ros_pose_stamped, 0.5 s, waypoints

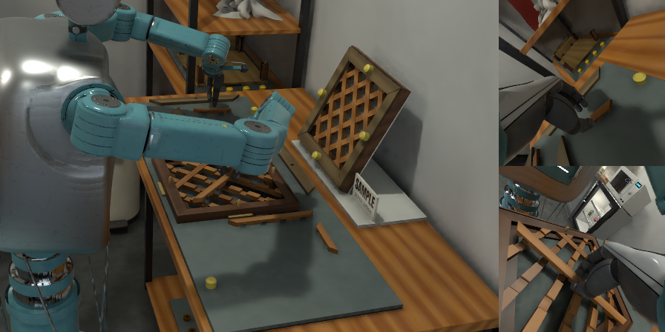R 473 26 56, 0 0 -100, -64 77 0, 11, tips 15 33 124, 21 59 125, 4 58 125. L 594 453 57, 0 0 -100, -26 -96 0, 26, tips 15 -27 124, 21 -67 125, 4 -68 125. Base. Camera -177 -1454 965, 38 79 -48, 92 -39 8
right_pose: {position: {x: 0.4730, y: 0.0256, z: 0.0558}, orientation: {x: -0.338, y: 0.941, z: 0.002, w: 0.002}}
right_gripper: {position: 0.0110}
right_thumb: {thumb_x: 0.0153, thumb_y: 0.0325, thumb_z: 0.1241}
right_index: {index_x: 0.0212, index_y: 0.0586, index_z: 0.1252}
right_middle: {middle_x: 0.0043, middle_y: 0.0583, middle_z: 0.1252}
left_pose: {position: {x: 0.5940, y: 0.4533, z: 0.0567}, orientation: {x: -0.991, y: 0.134, z: 0.001, w: 0.000}}
left_gripper: {position: 0.0256}
left_thumb: {thumb_x: 0.0150, thumb_y: -0.0266, thumb_z: 0.1243}
left_index: {index_x: 0.0211, index_y: -0.0668, index_z: 0.1254}
left_middle: {middle_x: 0.0037, middle_y: -0.0677, middle_z: 0.1254}
base: {forward: 0.0000, left: 0.0000, turn_left: 0.000}

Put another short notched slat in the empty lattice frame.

right_pose: {position: {x: 0.4726, y: 0.0252, z: 0.0472}, orientation: {x: -0.354, y: 0.935, z: 0.000, w: 0.006}}
right_gripper: {position: 0.0000}
right_thumb: {thumb_x: 0.0162, thumb_y: 0.0461, thumb_z: 0.1196}
right_index: {index_x: 0.0209, index_y: 0.0501, index_z: 0.1224}
right_middle: {middle_x: 0.0039, middle_y: 0.0529, middle_z: 0.1233}
left_pose: {position: {x: 0.5938, y: 0.4537, z: 0.0338}, orientation: {x: -0.991, y: 0.134, z: 0.001, w: 0.000}}
left_gripper: {position: 0.0243}
left_thumb: {thumb_x: 0.0150, thumb_y: -0.0280, thumb_z: 0.1243}
left_index: {index_x: 0.0211, index_y: -0.0652, index_z: 0.1254}
left_middle: {middle_x: 0.0037, middle_y: -0.0668, middle_z: 0.1253}
base: {forward: -0.0005, left: 0.0004, turn_left: 0.000}
